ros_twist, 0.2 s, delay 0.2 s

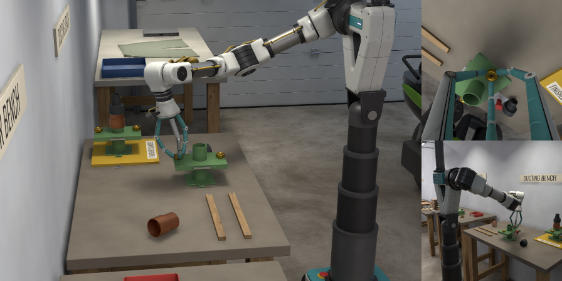R 636 -81 919, -20 1 -98, 15 -99 -4, 25, tips 0 -19 198, 15 9 197, -18 9 199. Camera 921 1996 1707, -18 -93 -33, -98 19 0

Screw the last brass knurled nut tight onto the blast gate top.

twist: {linear: {x: 0.002, y: 0.000, z: 0.000}, angular: {x: -0.15, y: 0.02, z: -0.72}}
gripper: {position: 0.010}
thumb: {thumb_x: 0.000, thumb_y: 0.000, thumb_z: 0.000}
index: {index_x: -0.001, index_y: -0.005, index_z: 0.001}
middle: {middle_x: 0.006, middle_y: 0.003, middle_z: -0.001}
